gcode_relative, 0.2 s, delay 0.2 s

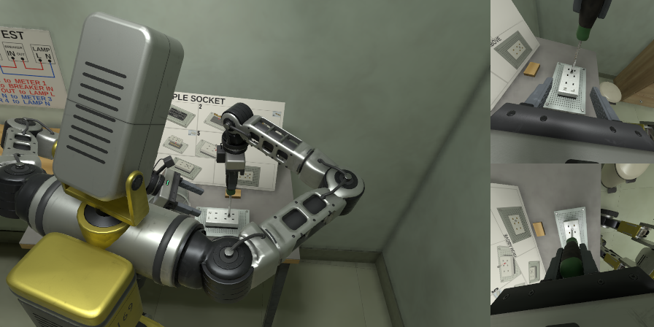R 398 -98 195, -1 0 -100, -91 -42 1, 29. L 365 -10 99, 30 -83 -47, -94 -34 0, 72. Base. Camera -283 -329 925, 71 21 -68, 35 -93 8

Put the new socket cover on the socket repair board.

T1 G91 G1 X-0.1 Y0.0 Z0.0 A0.1 B0.0 C-25.7 S0.0
